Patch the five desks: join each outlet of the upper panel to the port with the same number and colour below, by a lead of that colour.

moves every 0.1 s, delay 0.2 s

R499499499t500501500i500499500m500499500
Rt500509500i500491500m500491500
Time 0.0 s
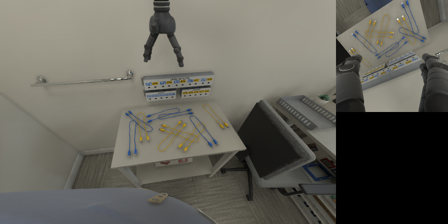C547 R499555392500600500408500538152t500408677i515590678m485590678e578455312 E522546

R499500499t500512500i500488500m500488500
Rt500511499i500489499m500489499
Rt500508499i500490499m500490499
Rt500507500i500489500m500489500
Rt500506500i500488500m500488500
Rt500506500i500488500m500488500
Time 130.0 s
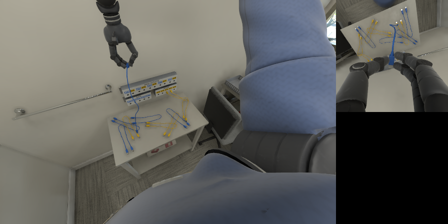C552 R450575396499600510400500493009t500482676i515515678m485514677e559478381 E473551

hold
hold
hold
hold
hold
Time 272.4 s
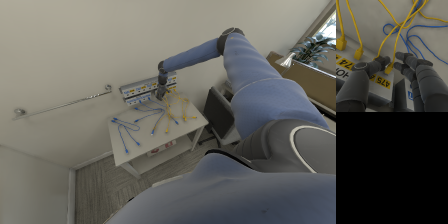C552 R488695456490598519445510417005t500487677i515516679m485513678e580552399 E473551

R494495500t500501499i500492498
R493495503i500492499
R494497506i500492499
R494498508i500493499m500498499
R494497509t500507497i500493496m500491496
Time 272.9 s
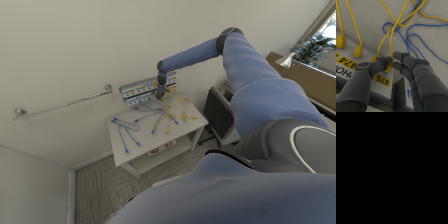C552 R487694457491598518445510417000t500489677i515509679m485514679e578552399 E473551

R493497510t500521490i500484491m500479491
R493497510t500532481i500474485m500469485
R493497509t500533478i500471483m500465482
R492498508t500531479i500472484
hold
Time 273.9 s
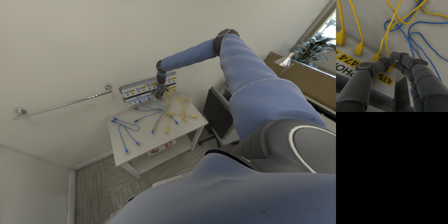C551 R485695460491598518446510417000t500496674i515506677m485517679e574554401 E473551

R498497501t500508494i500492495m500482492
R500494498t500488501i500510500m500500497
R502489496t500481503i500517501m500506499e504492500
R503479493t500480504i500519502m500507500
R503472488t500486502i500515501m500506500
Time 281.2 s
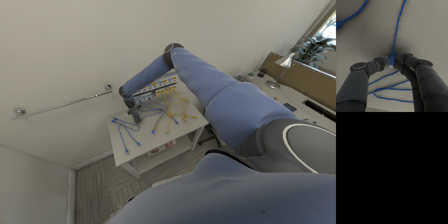C552 R429720405500600500563500422009t500483676i515516678m485514678e515565394 E473551

hold
R500498499
hold
R500498499
R500494499
R500488499
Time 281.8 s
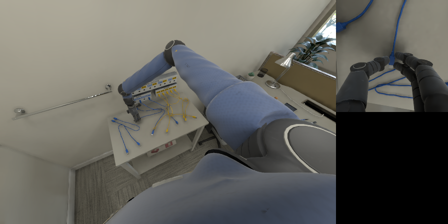C552 R429717405500600500563500422009t500483676i515516678m485514678e515563395 E473551

R500481499
R500477498
R502469499
R506462501
R518461507499502501500t500512495i500490496m500491497e525473507
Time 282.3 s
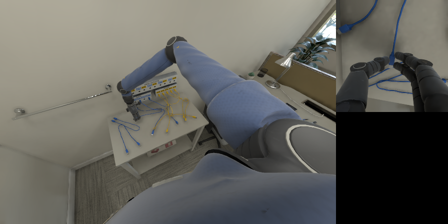C552 R430709405500600500563500422009t500483676i515516678m485514678e518557396 E473551

R532466511498504501500t500514494i500488495m500490496
R546469515498506501500t500515494i500487495m500488496
R554471518498506502500t500516493m500487495
R560472521498507502500
R559472520498507502500i500487495m500488495e562482501
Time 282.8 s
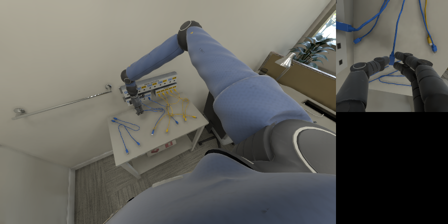C552 R445690411498600499558500418009t500483676i515516678m485514678e542543400 E473551

R558470520498507501500
R556467520498507501500
R551461519499507502500t500514494i500488495m500489496
R544453518499508502500t500516493i500486494m500488495
R533444515499511501500e541475488
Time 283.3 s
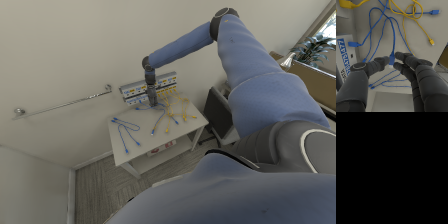C552 R476675422493600497547500412009t500483676i515516678m485514678e576533398 E473551

R521437513499514500500e526472489
R506433509499514499500i500487495e515469490
R496431506499514499500e505470492
R491430504500513499500e499471493
R489430504500513499500e495471493
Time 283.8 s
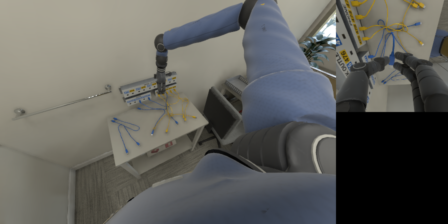C552 R488644430490599498526500404009t500483676i515515678m485514678e591518392 E473551

R489430503500513499500e492471493
R489431503500513499500e490470493
R489431503500512499500e488471493
R488431503499512499500e486471492
R489435503499512499500e485472492
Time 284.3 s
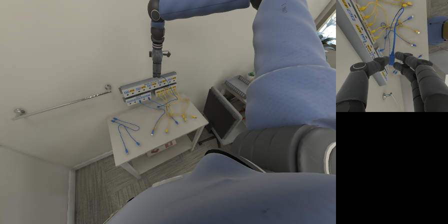C552 R483608432490599500502501400009t500483676i515515678m485514678e590501387 E473551

R490440503500511499500e485473492
R492453501500508499500e486473491
R495467500500506499500e488475490
R497482499e492484493
Re496495498
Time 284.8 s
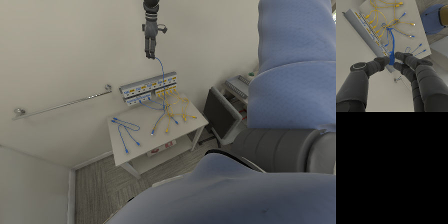C552 R479578434490600501484500401009t500483676i515515678m485514678e584486382 E473551

Rt500511496i500490497m500492497
hold
Ri500490496
R499498498
hold
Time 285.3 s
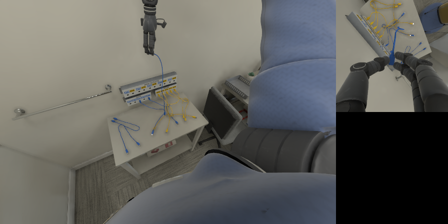C552 R478575435491600502482500402009t500483676i515516678m485514678e583484381 E473551

hold
hold
hold
hold
hold
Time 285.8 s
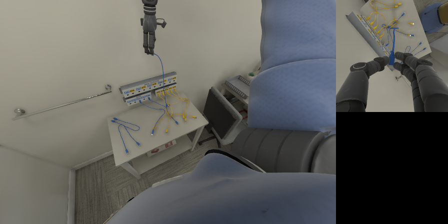C552 R478575435491600502482500402009t500483676i515515678m485514678e583484381 E473551

hold
hold
hold
hold
hold
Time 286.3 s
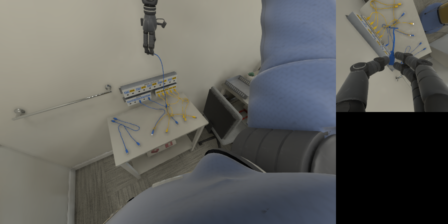C552 R478575435491600502482500402009t500483676i515515678m485514678e583484381 E473551

hold
hold
hold
hold
hold
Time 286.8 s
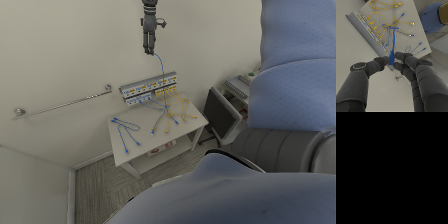C552 R478575435491600502482500402009t500483676i515515678m485514678e583484381 E473551

hold
hold
hold
hold
hold
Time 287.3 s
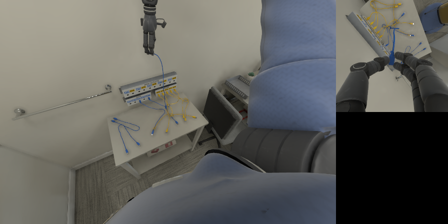C552 R478575435491600502482500402009t500483676i515515678m485514678e583484381 E473551

hold
hold
hold
hold
hold
